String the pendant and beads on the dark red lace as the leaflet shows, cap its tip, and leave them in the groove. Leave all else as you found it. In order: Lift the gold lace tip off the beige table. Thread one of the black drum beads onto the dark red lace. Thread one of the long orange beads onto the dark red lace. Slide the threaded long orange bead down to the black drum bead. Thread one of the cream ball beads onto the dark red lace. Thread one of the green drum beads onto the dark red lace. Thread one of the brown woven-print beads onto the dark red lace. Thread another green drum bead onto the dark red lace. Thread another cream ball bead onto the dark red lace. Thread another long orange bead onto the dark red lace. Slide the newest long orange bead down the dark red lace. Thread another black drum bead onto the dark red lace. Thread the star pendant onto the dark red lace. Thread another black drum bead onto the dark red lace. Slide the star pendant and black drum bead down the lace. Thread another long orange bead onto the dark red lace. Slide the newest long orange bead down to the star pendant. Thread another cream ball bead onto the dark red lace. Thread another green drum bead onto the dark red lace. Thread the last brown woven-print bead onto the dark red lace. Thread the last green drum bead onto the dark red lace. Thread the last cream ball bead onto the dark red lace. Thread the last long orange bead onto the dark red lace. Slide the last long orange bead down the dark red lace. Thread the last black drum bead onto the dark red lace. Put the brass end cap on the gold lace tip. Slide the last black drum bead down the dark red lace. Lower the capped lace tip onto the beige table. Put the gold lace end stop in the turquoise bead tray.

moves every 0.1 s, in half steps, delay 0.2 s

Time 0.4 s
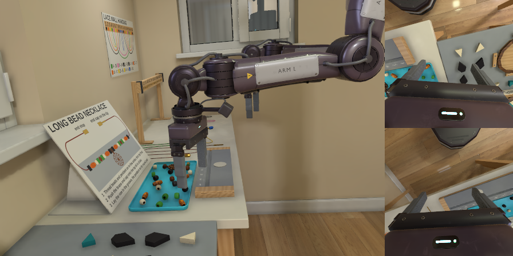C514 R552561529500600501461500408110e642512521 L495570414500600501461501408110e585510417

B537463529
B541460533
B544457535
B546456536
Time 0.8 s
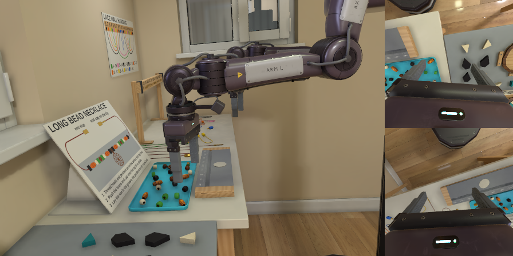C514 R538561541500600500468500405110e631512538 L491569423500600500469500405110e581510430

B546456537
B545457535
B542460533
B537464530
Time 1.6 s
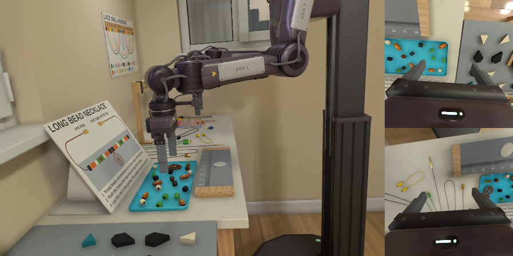C514 R502562564500600500488500401110e593512581 L479569439500600500488500401110e566510465

hold
hold
hold
hold
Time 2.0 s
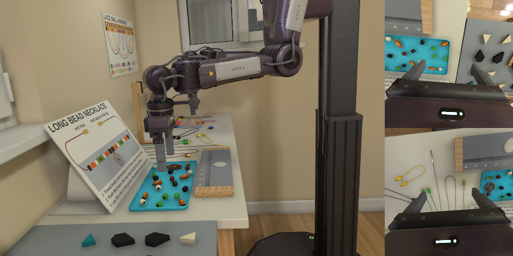C514 R498561566500600500490500400110e587512586 L478569440500600500490500400110e564510469

hold
hold
hold
hold
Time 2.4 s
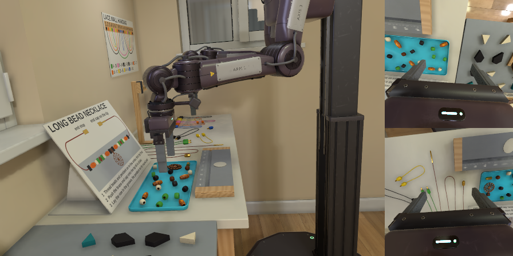C514 R498561565500600500490500400110e587512586 L478570440500600500490500400110e564510469

hold
hold
R507502505500500500460 L499498510500500500460
R515506513500500500460 L496496522500500500460
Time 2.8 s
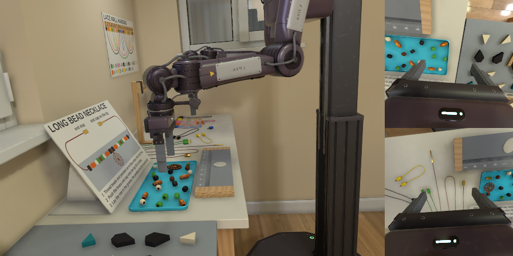C514 R498561565500600500490500400110e587512586 L478570440500600500490500400110e564510469

R528512521500500500460 L492494539500500500460
R541518530 L489492555
R552524539500502500460 L485490574500502500460
R559528545500502500460 L482488586500502500460
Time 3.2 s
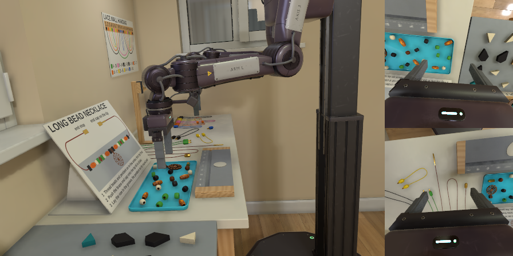C514 R502563568500600500490500400096e590512586 L476569446500600500490500400094e564510470

R556526541500500500460 L481488590500500502460
R545520532500500500460 L479490590500500502472
R530514521500502500466 L479490590
R519508514 L480490586500502500500
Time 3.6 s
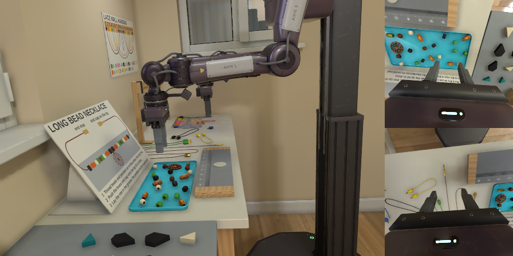C514 R514569577500600500489500401051e603511588 L472567465500600500490500401037e563510472

L483492574
R504500502 L488492561
L492494543
L496496524
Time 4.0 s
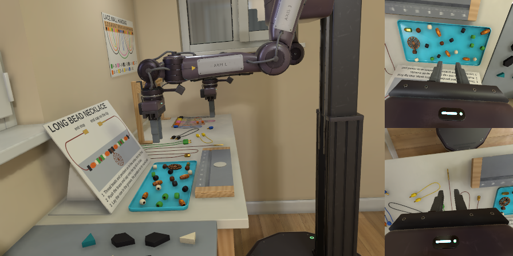C514 R517571580500600500488500401025e608510588 L467565482500600500489500401030e558509475

L499496512
hold
hold
hold
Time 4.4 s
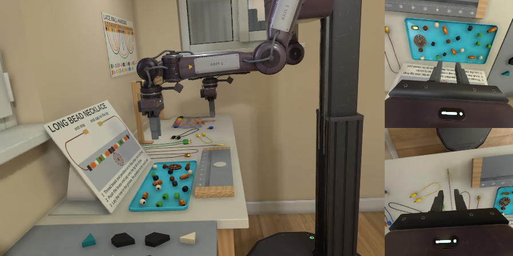C514 R518571580500600500488500401025e608510588 L466565488500600500489500401030e556508477

hold
hold
L504498500
hold
R504498500
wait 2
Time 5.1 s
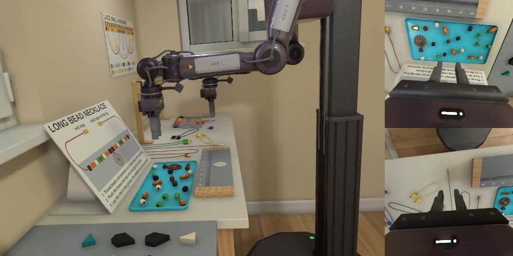C514 R518571580500600500488500401025e608510588 L466565488500600500489500401030e557509477

R502500500
R502508500e496510498 L502508500e494508501
R500522500e496524498 L502522500e496522500
R500536500e496536498 L502536500e496534500
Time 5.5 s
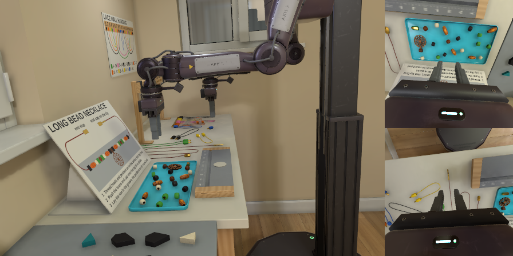C514 R518571580500600500488500401025e608510588 L466565487500600500489500401030e557509477

R502548500e498540500 L502546500e496538500
R502546500e498540500 L502546500e496538500
R502542500e498540500 L502542500e496538500
R502538500e498540498 L502536500e496538500
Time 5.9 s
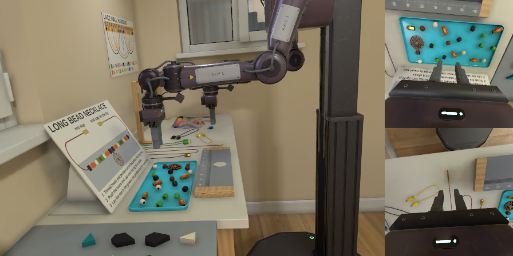C514 R518580580500600500488500401025e608517588 L466574488500600500489500401030e557515477

R502536500e498540498 L502534500e496538500
R502536500e498540500 L502536500e496538500
R502536500e498540500 L502538500e496538500
R502530500e498540500 L502530500e496538500
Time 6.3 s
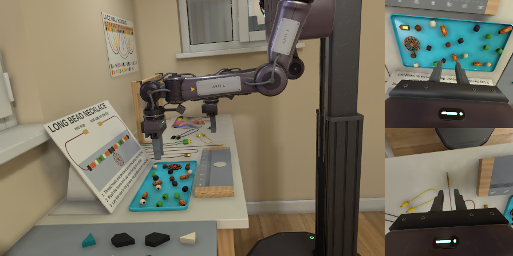C514 R518589580500600500488500401025e608526588 L466583487500600500489500401030e557524477

R502516500e498532500 L502516500e496530498
R502504500
hold
hold
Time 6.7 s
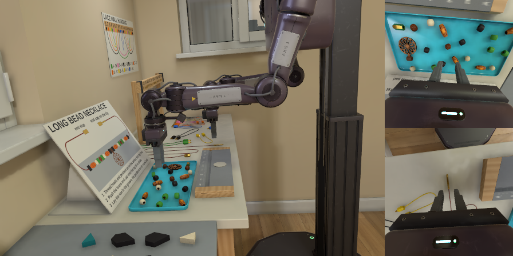C514 R518595580500600500488500401025e608534588 L466588487500600500489500401030e557532477

hold
L502500500500500500496
R500506500 L502500502500496500500
R500514502500498502500 L503500506500490500500
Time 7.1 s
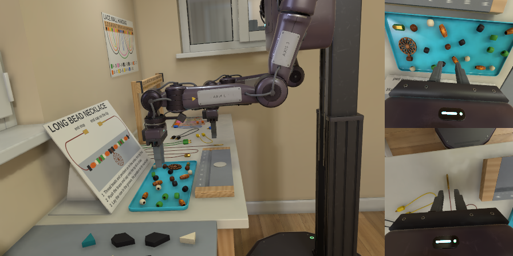C514 R518595580500600500488500401025e608534588 L466588487500600500489500401030e557532477

R500524502 L505500510500484500500
R500532502500498500500 L505502512500478500500
R500532502 L507504513500472500500
R500526500 L508506515500468500500
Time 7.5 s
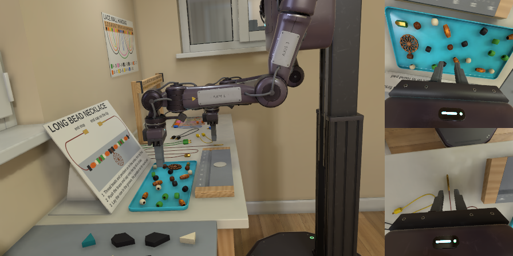C514 R517599580500600500489500401025e608534588 L467589489500600500498500400026e557532477

R502520500 L508506515500464500500
R502514500 L508506517500464500500
R502508500 L508506517500464500500
R500502500500500502475 L508506517500464500500
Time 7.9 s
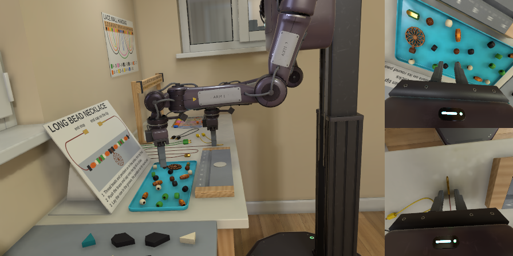C514 R517604580500600500490500401025e607535588 L468590492500600500524500403026e557532478

L506506518500466500500
R500502500500500500500 L506506518500466500500
L506504518500464500500
L508504515500464500500
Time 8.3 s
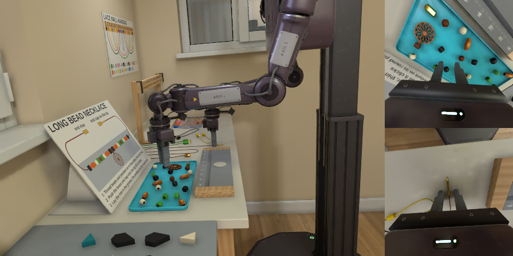C514 R517605580499600500490500401020e607535588 L469592496500600500549500413026e557532480

L508506517498466500500
L508506517498466500500
L508506517500464500500
L508506517500466500500
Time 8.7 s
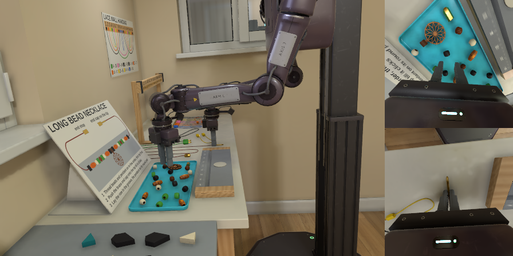C514 R517605580500600500490500401004e606535588 L471593500500600499571499430026e557532482

L505504514500470500500
L505502510500476500500
L505502508500482500500
L503500506500488502500
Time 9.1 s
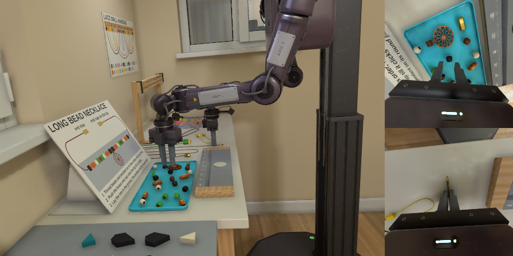C514 R517605580500600500490500401004e606535588 L472595503501600500586499450026e556531485

L502500504
L502500502500498500500
L502498500
hold
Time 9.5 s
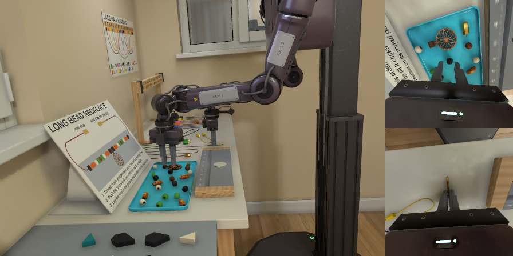C514 R517605580500600500490500401004e606535588 L472595505500600500590500456026e556531486

R504500500
R504490500
R502478500500498502500
R498468500499492506500
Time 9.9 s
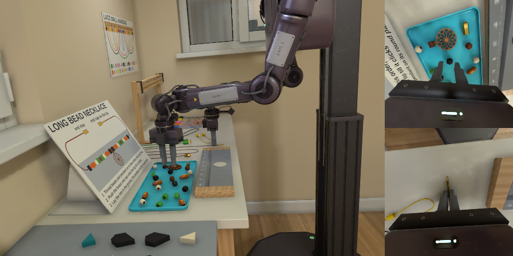C514 R517605580500600500490500401004e606535588 L472595505500600500590500457026e556531486

R496464500499486510500
R496476500499490508500
Le503502494
hold
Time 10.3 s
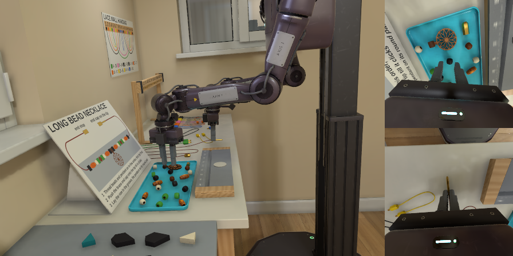C514 R516598580494600499497499400004e609534588 L472595505500600500590500457026e556531486

L502500498e505502489
R498492500499488510500 L502504500e505502493
R490482501498474522500 L504514496502496500500e504502500
R486474499497466528500 L504524496e501500508
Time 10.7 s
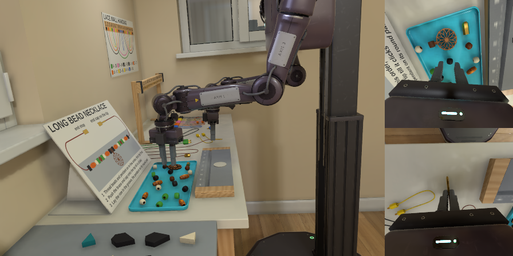C514 R516598580493600499499499400004e610534587 L472595504500600499590499457026e557532484

R484472498497462530500 L502530498500496502500
R484474500499460532500 L500528500
R484476500501460532500 L500522500
R486476499503460530500 L502514500
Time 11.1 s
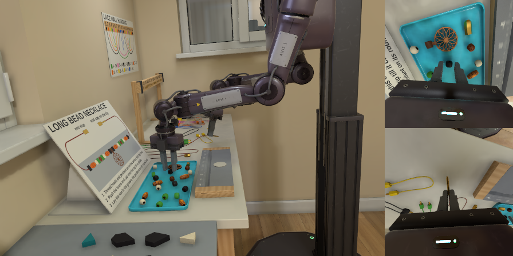C514 R512592580473596492526499403004e616532583 L472601504500600500591500459026e558532485

R486474499503462532500 L502504500500500500483
R486476499505462532500
R486476499509462531500
R488478499511462531500
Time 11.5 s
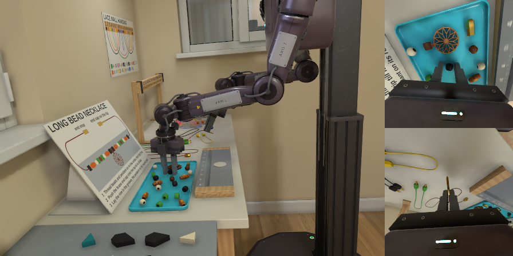C514 R509587580454587483552511416004e621530580 L472604504500600500591500459026e558532486

R488478499511462531500
R488476499513464531500
R490478499513464533500
R490478499515464533500
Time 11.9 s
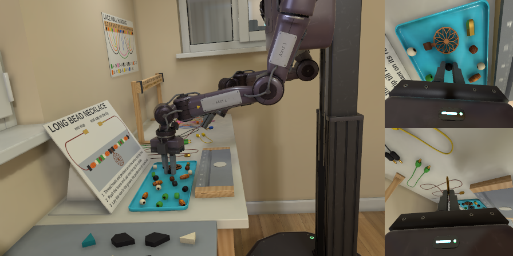C514 R505582580441577475569533436004e625528588 L472604504500600500591500459017e558532486

R488478499517466532500 L502498498
R488478499519468534500 L502492498
R490478499519470534500 L502480498
R492478499521470534500 L502466504500504504500
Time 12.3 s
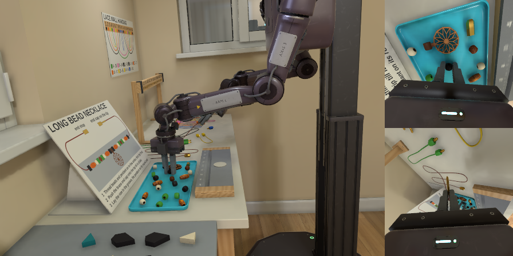C514 R502577580431564467572558462004e627526597 L472603504500600500591500459017e558532486

R492480499521472534500 L503452512499508510500
R492480499522472536500 L506452524498516518500
R492478499524474536500 L509460535497524526500
R490480501526476536500e492498521 L510462545495528535500
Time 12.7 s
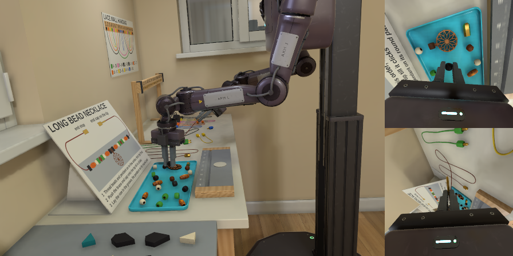C514 R500573580424551459559580488004e627524604 L472595506494600500589505455017e560533483

R490482501526476536500e490498519 L511458551494532539500
R492480499526476536500 L513456555494534539500
R492480499528478536500 L513456555496534541500
R492482499528480537500 L514454557496536541500
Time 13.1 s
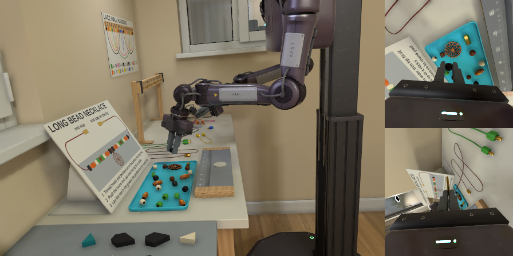C514 R498569581420538453535592515004e626523609 L475586517468595500572524435017e569535476

R492482499528482537500 L514452557496536541500
R492484499530484537500 L514454557496534541500
R492484499530484537500 L516454559496534541500
R492484501530484537500 L518452559494536541500e480492464
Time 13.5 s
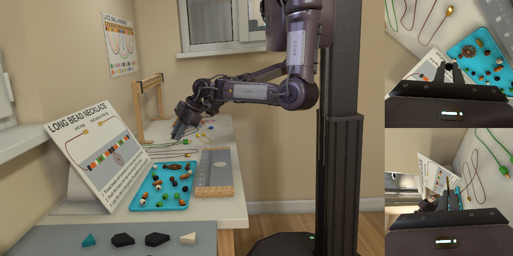C514 R495565581419526448504592539004e624522615 L477576530441580509542540419017e573535465

R492484499532486537500 L518450559494534541500e479492470
R492486499532488537500 L518450559496534541500
R494486499532488537500 L520450560496536541500
R492486501532490537500 L522450560496536541500
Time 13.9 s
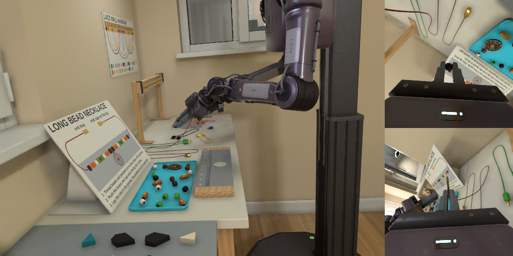C514 R493562581419516443474577559004e621521621 L481565543424560524506544410017e569533457

R494488499532490537500 L522450560496534541500
R492490499534492537500e481498514 L522450560494534541500
R492490501534494537500e483498512 L524452560494534541500
R494490501534494535500e483496516 L524452558496534541500
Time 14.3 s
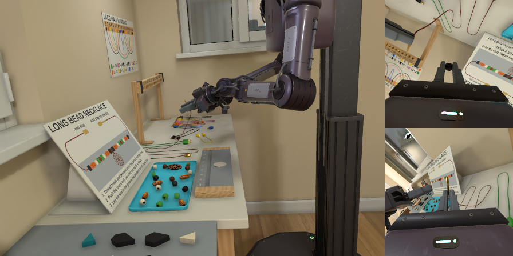C514 R491559581421507440450549572004e617520625 L486554557418536544468536412017e566532454

R494490501531494533500 L524452558496534539500
R494492499527496528500 L519458554495532535500
R496494498522498522500 L513466549497528532500e456486502
R500496498516498517500 L500478544497524526500e457488508
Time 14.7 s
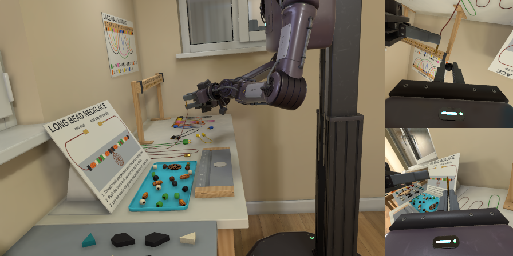C514 R489557582422502437438515577004e613519629 L491544571424514564439518423017e560530453

R500496498509498511500 L488490541496520522500e462490518
L485496532498514516500
L488498519499508508500
L495498509500504504500
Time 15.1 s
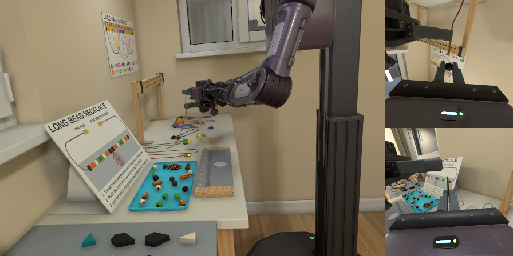C514 R489557582423500436436500577004e611518631 L489540581435502576424502435017e551528455

hold
R502498498
hold
hold
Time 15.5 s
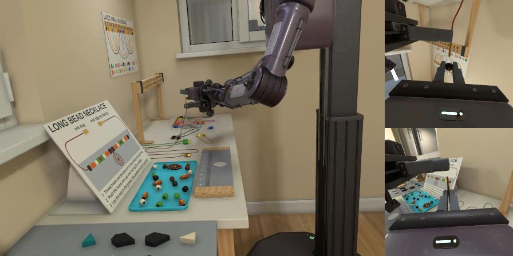C514 R489557582423500436436501577004e611518631 L488540583437500577423500437017e549527457

hold
hold
R502498496 L502498496
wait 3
L502506500
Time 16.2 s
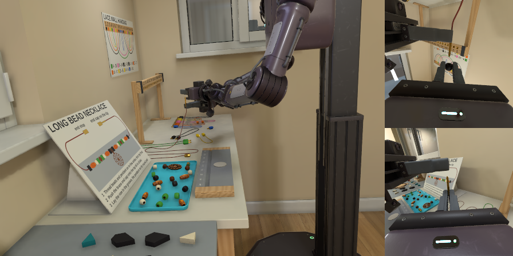C514 R489557582423500436436501577004e611518631 L488540583437500577423500437017e549527457

L502512500
L502516500
L502518500
L502518500
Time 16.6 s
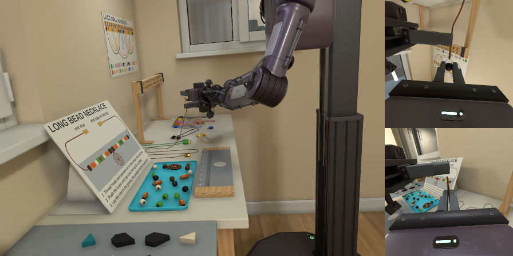C514 R489557582423500436436501577004e611518631 L488542583437500577423500437017e549527457

L502516500
L502514498
L502512498
L502506498
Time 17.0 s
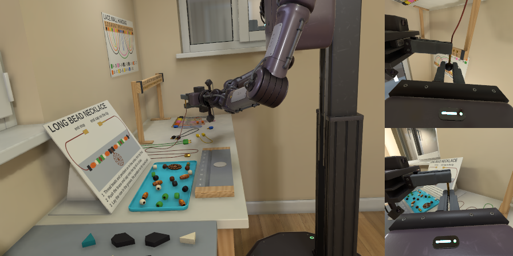C514 R489557582423500436436501577004e611518631 L488546584437500577423500437017e550528459

hold
hold
L502500498500500500510
L502498498500500500506
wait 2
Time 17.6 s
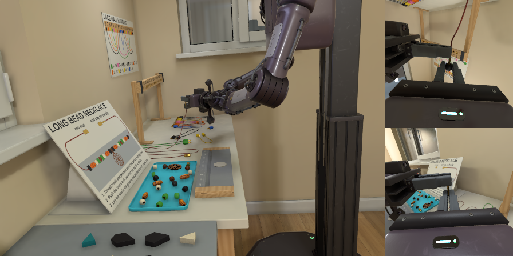C514 R489557582423500436436501577004e611518631 L488548584437500577423500437017e551528459

L502498498500500500473
hold
hold
hold
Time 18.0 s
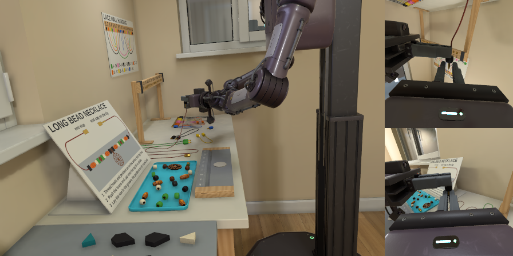C514 R489557582423500436436501577004e611518631 L488548584437500577423500437009e551528459

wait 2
R502498498502500500510
R502498498502500500509
hold
R502498498500500502500
